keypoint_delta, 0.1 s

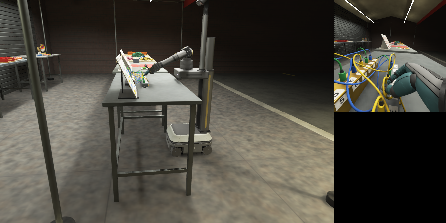R -225 322 2109, -70 70 17, 9 -16 98, 0, tips 17 33 104, 14 49 105, 6 37 57. Base. Camera 1203, 1 31 95, 100 -2 0

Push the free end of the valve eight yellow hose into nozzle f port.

R499501501500500499500500499t497506498i501491497m500500500 B500500500
